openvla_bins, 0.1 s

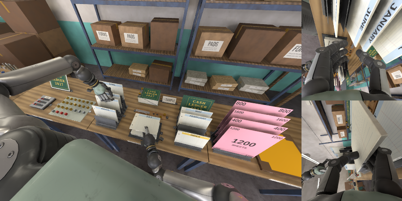R -35 198 739, -24 -59 77, 4 78 62, 0, tips 0 9 133, 23 27 147, 0 27 147, -23 27 147. L -297 -25 745, 34 53 78, 5 -84 55, 21, tips 0 20 145, 23 -18 146, 0 -18 146, -23 -18 146. Base. Camera 819, 0 -66 -75

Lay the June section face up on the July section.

128 128 129 128 128 128 0 128 128 128 128 128 128 128 128 128 128 128 128 115 123 136 138 126 134 41 128 128 128 128 128 128 128 128 128 128 128 128 128 128 128
